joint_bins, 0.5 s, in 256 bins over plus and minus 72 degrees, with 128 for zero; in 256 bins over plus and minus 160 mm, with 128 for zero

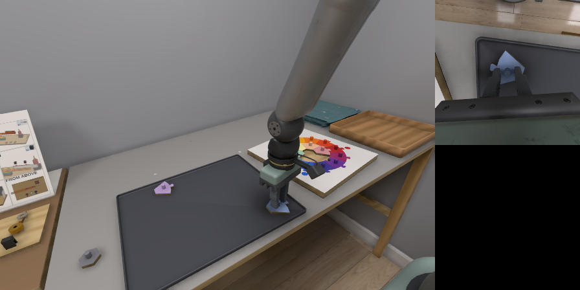R joints 5 25 6 134 -7 21 -4, 399 4 32, 0 0 -100, -20 98 0, 24. Torso joints 496. Base. Camera 95 323 437, 79 -39 -47, -47 -88 -7

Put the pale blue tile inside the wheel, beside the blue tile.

128 129 128 128 128 127 128 0 128 128 128 128
